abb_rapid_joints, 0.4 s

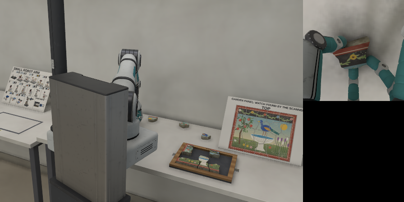R joints -35 66 61 0 53 73, 621 398 23, 0 0 -100, 79 -61 0, 43, tips 0 -31 147, 109 -36 133, 17 24 147, -17 23 147, -112 -37 130. Torso joints 715. Base. Camera -648 -639 746, 77 55 -33, 59 -80 5
MoveAbsJ [-35.4,66.2,60.8,-0.2,52.7,73.1], vmax, fine, tool0;
g_MoveTo 43.5;
Set_thumb [0.0,-30.7,147.0];
Set_index [108.7,-35.6,133.0];
Set_middle [17.4,23.9,147.0];
Set_ring [-17.0,23.4,147.3];
Set_little [-111.9,-36.6,130.0];
Set_torso [715.2];
Set_base [0.0,0.0,0.0];

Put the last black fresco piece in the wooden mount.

MoveAbsJ [-35.3,63.6,62.3,-0.2,53.8,73.0], vmax, fine, tool0;
g_MoveTo 27.6;
Set_thumb [0.0,-21.6,143.6];
Set_index [101.2,-32.9,139.4];
Set_middle [12.7,17.3,143.4];
Set_ring [-11.1,15.8,143.5];
Set_little [-101.9,-33.3,138.4];
